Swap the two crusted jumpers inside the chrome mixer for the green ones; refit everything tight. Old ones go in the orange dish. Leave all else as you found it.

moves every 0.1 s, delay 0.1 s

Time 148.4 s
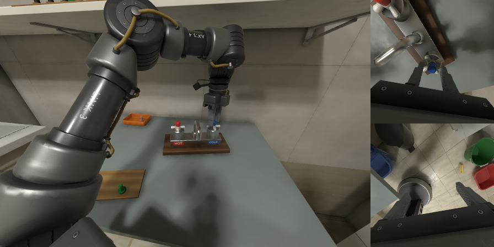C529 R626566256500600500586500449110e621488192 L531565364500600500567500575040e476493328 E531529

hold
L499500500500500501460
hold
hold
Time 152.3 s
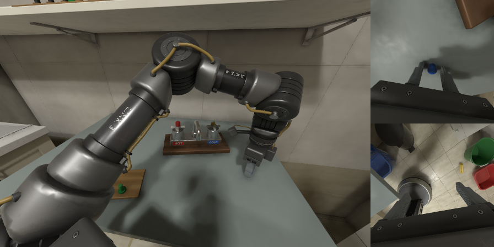C529 R626566256500600500586500449110e621488192 L558592326500600500567501575040e496507328 E531529

L490479514
L482469525
L476466533500500500512
L472464539
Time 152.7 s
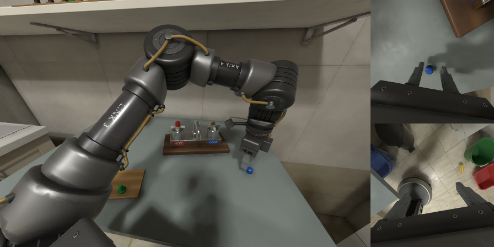C529 R626566256500600500586500449110e621488192 L554585331500600500567500575040e491503328 E531529

L471464540
L471465540
L472468540
L473475540
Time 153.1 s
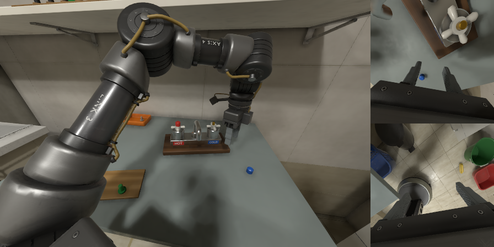C529 R626566256500600500586500449110e621488192 L543570347500600499567501575052e481496327 E531529

L474482537
L479489530501500500500
L485494520
L493498510
